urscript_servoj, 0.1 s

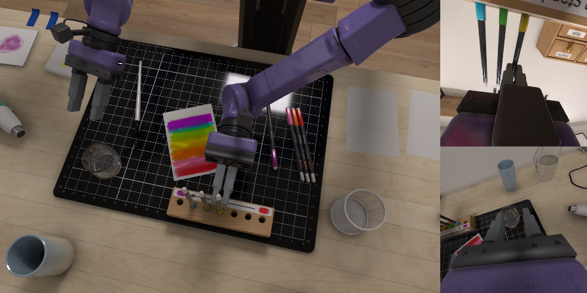R joints 161 40 13 127 -122 -46 -60, 579 -291 933, 84 -12 -53, -15 -99 0, 39. L joints 112 1 44 89 -139 -88 -21, 683 7 900, 100 3 1, -3 100 0, 8. Torso joints 601. Base. Camera 791 46 1499, -33 -10 -94, -24 97 -2
servoj([2.8159, 0.7012, 0.2283, 2.2085, -2.1357, -0.8049, -1.0547]) # right
rq_move(148) # right
servoj([1.9593, 0.0248, 0.7660, 1.5559, -2.4206, -1.5330, -0.3708]) # left
rq_move(232) # left
set_torso([0.601])
set_base([0.000, 0.000, 0.0000])

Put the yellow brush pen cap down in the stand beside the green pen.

servoj([1.9585, 0.0237, 0.7657, 1.5546, -2.4209, -1.5342, -0.3704]) # left
rq_move(255) # left
